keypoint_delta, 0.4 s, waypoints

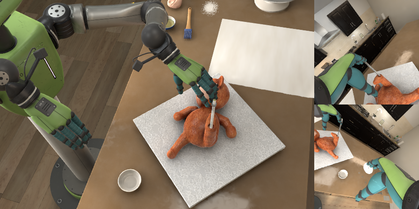R -294 761 416, 0 100 0, 88 0 -48, 96, tips 15 -12 123, 21 106 124, 4 106 125, -13 107 122, -28 104 102. L 48 860 564, 26 94 -22, -70 34 63, 96, tips 15 12 123, 20 -103 125, 1 -103 126, -12 -107 122, -28 -104 102. Camera 1183, -7 84 53, 100 8 0

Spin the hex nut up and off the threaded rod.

R500500499500500500500501500 L495500511500500501499500499t500500500i500497499m504496499r500500500l500500500
